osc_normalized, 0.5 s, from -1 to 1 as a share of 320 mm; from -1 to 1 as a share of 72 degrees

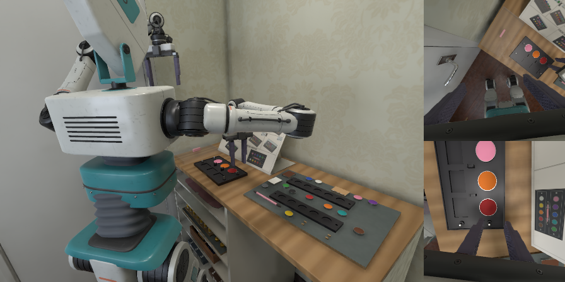R 378 -312 70, 0 0 -100, 56 -83 0, 45. L 439 37 435, 0 0 -100, 0 -100 0, 128. Base. Camera -470 -430 480, 91 26 -33, 25 -97 -7

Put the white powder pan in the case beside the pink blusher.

[-0.086, -0.245, 0.022, 0.001, 0.001, -0.618, 0.32, 0.000, 0.000, 0.000, 0.000, 0.000, 0.000, -1.00, 0.000, 0.000, 0.000]
